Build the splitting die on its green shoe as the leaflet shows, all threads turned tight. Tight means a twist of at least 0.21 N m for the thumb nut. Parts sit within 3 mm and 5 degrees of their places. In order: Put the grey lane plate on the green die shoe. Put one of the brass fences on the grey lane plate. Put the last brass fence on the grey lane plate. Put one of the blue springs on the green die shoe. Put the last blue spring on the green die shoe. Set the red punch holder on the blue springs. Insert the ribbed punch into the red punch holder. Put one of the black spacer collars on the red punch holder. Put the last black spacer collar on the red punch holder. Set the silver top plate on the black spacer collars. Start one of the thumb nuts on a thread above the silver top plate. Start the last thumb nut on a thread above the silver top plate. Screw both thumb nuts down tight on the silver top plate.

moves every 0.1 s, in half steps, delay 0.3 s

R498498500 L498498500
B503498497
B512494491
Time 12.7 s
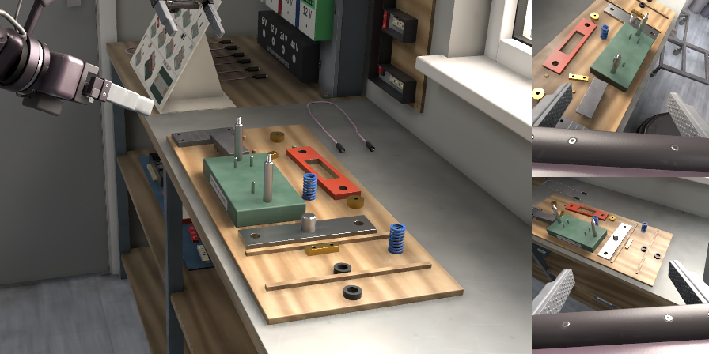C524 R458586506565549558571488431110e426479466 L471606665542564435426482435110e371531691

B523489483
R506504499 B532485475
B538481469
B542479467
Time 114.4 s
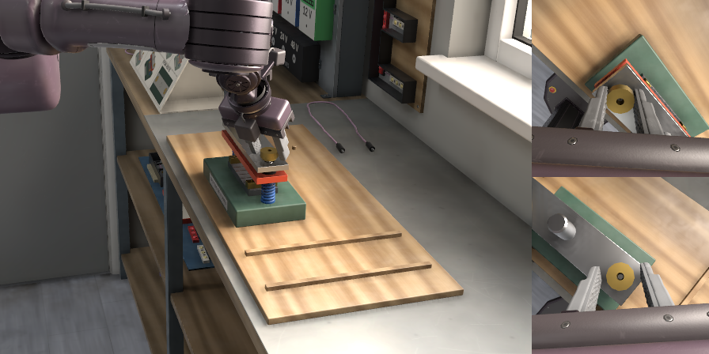C524 R508637588524586545588500452045e492556483 L493638632500600500588500453029e439540674

R496502496471500515500
R496504496471500515500
R496506498471498515500e505482574
R496504498475498513500e501480568
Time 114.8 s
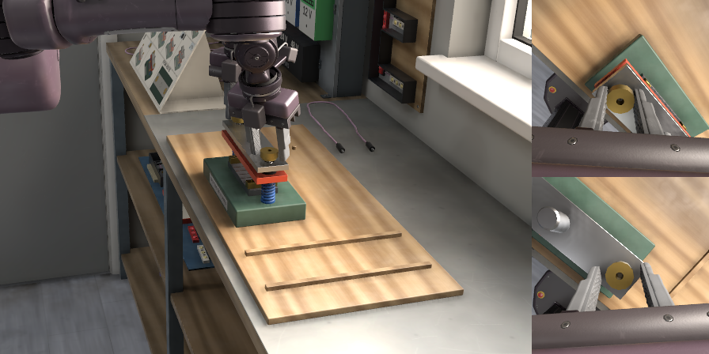C524 R508637587512596524588500453045e496551498 L493638632500600500588500453029e439540674

R498502496482500509500e497482556
R498502496486500505500
Re497492526
hold
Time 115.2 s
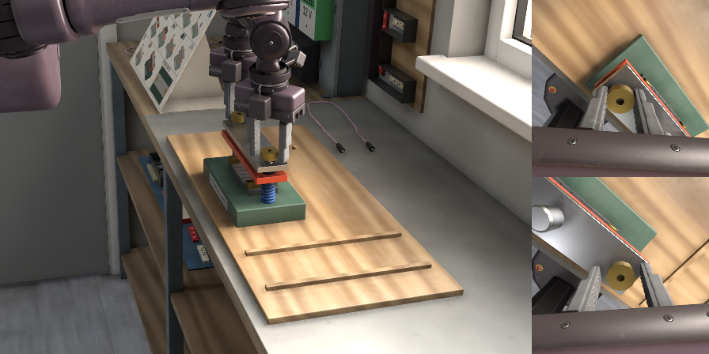C524 R507638587503600506589500454045e497547513 L493638632500600500588500453029e439540674

hold
hold
R498500498500500500460
R498500498500500500460
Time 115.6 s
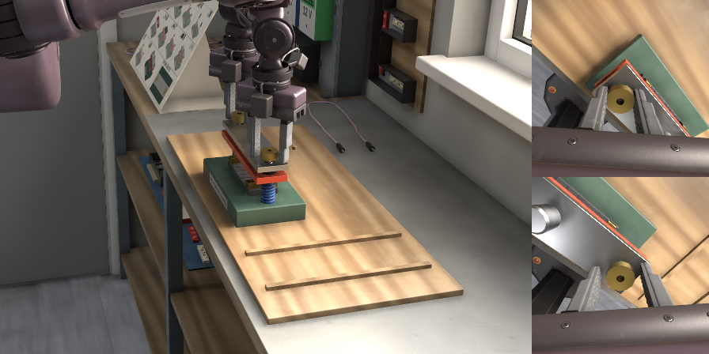C524 R507639587500600500589500454045e496544518 L493638632500600500588500453029e439540674

R498498498500500500460
R498498498
R498498498500500500470
hold
R498498498500506500500 L498500498502506498500
R498498498500542500500e498492506 L498500498502542498500
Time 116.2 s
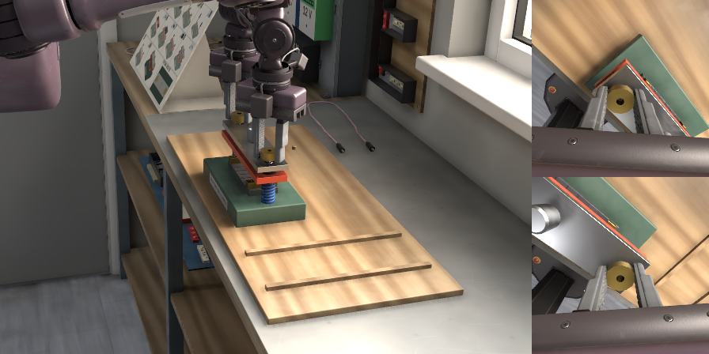C524 R507639587500600500589500453029e496544518 L493638632500600500588500453029e439540674

R498498498500582500500 L498500498500582500500
R498498498500600500500e500498504 L498500498500600500500e505480488
R498498498500602500500e500498504 L496500498500604500500
R498498498500602500500e500498502 L496500500500604500500
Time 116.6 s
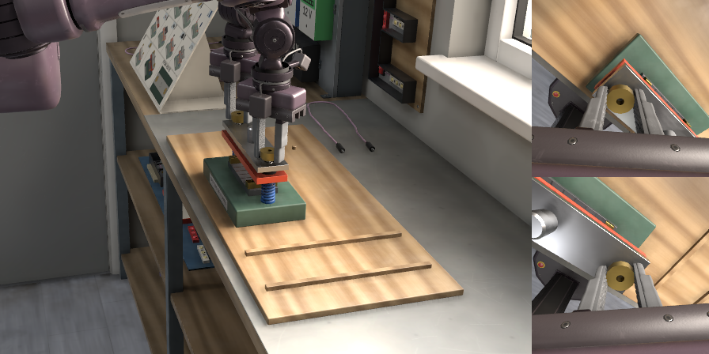C524 R507639587500600500581500442029e496544518 L493638632500600501581500442029e439539673

R498498498500604500500e500502502 L496500500500602500500e502496496
R498498498500604500500e498494506 L496500500500602500500
R498498498500602500500 L496500500500602500500e502502498
R498498498500602500500e502506502 L496500500500602500500e502508500
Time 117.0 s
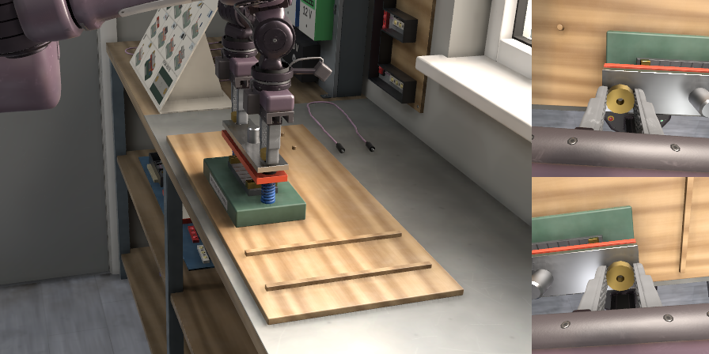C524 R507639587500600500518500402029e496543518 L493638632501600500517500401029e439534671

R498498498500604500500e500500504 L496500500500602500500
R498498498500604500500e500498504 L496500500500602500500e504504498
R498498498500602500500e500502502 L498500500500604500500e504508500
R498498498500602500500e502508502 L498500502500604500500e504510500
